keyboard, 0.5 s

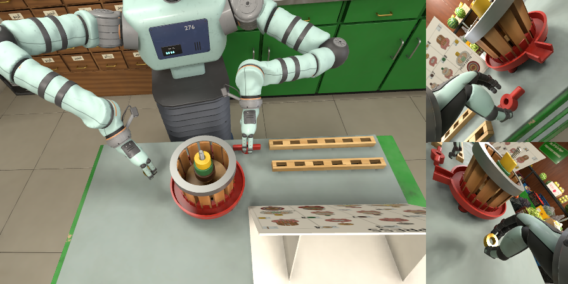R -241 604 361, 0 100 0, 67 0 -74, 24, tips 13 20 104, 20 57 105, 5 56 105. L 52 629 462, 0 100 0, 2 0 100, 48, tips 13 -9 105, 21 -69 106, 6 -70 106. Base. Camera 686, -7 80 60, 100 8 0

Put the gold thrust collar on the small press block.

R> d70 r109 s14 e7 x15 thumb 0 1 0
